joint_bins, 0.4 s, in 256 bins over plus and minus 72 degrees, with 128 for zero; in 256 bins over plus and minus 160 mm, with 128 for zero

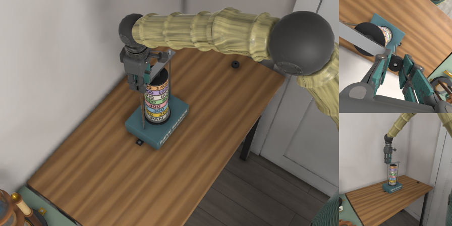R joints 147 -9 -16 96 20 -55 160, 772 -286 349, 0 0 -100, 2 100 0, 27. Torso joints 609. Camera 444 425 1458, 16 -49 -86, -95 -32 0

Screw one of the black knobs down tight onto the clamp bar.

128 128 128 128 129 128 129 40 128
